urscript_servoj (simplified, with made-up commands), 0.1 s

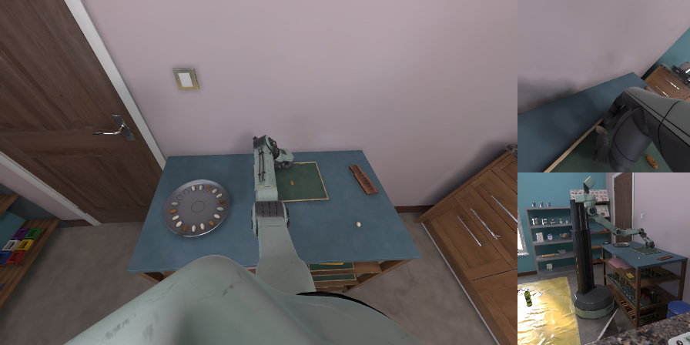R joints -57 45 48 -33 -75 73, 569 565 831, 2 9 -100, 98 -18 0, 10, tips 22 36 129, 24 78 130, 8 52 89, -13 49 80. Torso joints 625. Base. Camera 75 64 1602, 37 53 -76, 82 -58 0
servoj([-0.9882, 0.7825, 0.8373, -0.5770, -1.3081, 1.2659])
rq_move(233)
set_thumb([0.022, 0.036, 0.129])
set_index([0.024, 0.078, 0.130])
set_middle([0.008, 0.052, 0.089])
set_ring([-0.013, 0.049, 0.080])
set_torso([0.625])
set_base([0.000, 0.000, 0.0000])

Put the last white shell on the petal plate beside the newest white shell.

servoj([-0.9873, 0.7788, 0.8203, -0.5775, -1.2804, 1.2830])
rq_move(232)
set_index([0.024, 0.077, 0.130])
set_ring([-0.013, 0.048, 0.079])
